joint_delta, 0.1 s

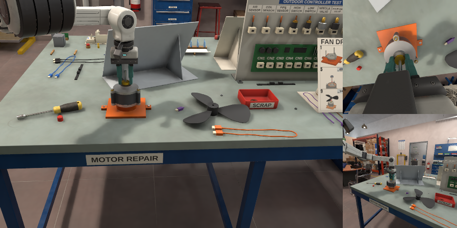R joints -45 75 96 90 -76 -84 -58, 812 -28 1002, 0 0 -100, 21 -98 0, 29. Torso joints 566. Base. Camera -211 -298 1479, 86 8 -51, 11 -99 4

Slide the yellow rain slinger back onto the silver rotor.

R501496502496504503502471 B500500500
